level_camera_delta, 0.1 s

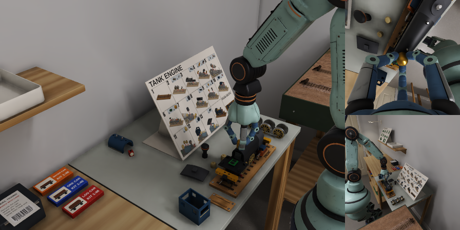R 192 617 834, 0 100 0, 80 0 -60, 20, tips 0 -18 146, 15 8 146, -15 9 146. Base. Camera 744, -2 52 85, 100 3 0

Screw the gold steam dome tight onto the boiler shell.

R500500500500500500501t500498500i502501500m498501500 B500500500
